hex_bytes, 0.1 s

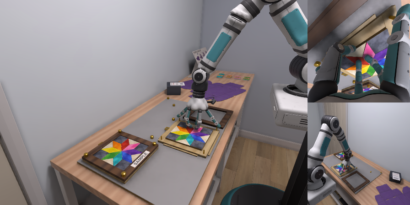R 198 476 795, -7 99 -12, -53 -14 -84, 35, tips 0 -26 147, 110 -35 132, 15 21 146, -15 21 146, -111 -36 131. Base. Camera 520, -1 40 92, 100 3 0

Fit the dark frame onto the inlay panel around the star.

8027FB7CD800800800C728008008008008008008008008008008008007F37F87F4800800800
